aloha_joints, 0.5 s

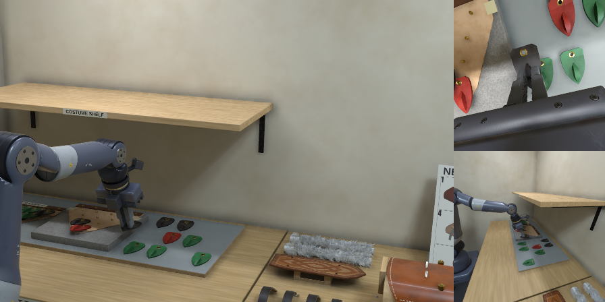R joints 7 21 76 1 63 -7, 565 -57 81, 35 -3 -94, -1 -100 3, 10. Torso joints 232. Base. Camera -804 -773 684, 92 30 -25, 31 -95 3
[0.119, 0.358, 1.327, 0.014, 1.099, -0.122, 0.09, 0.232, 0.000, 0.000, 0.000]

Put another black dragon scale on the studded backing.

[-0.117, 0.501, 1.100, -0.026, 1.327, 0.125, 0.00, 0.232, 0.000, 0.000, 0.000]
